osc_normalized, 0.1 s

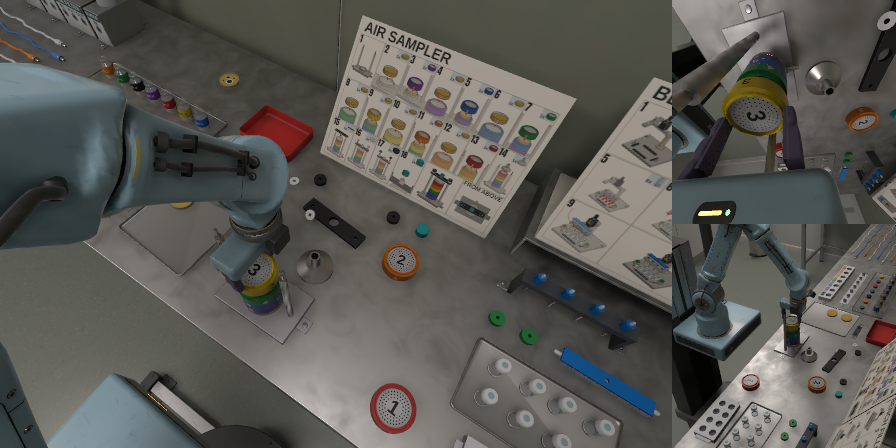R 451 95 146, 0 0 -100, 100 1 0, 62. Base. Camera 285 -125 664, 45 26 -86, 55 -83 4

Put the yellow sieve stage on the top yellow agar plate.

[-0.002, 0.002, -0.039, 0.000, 0.000, 0.000, -0.57, 0.000, 0.000, 0.000]
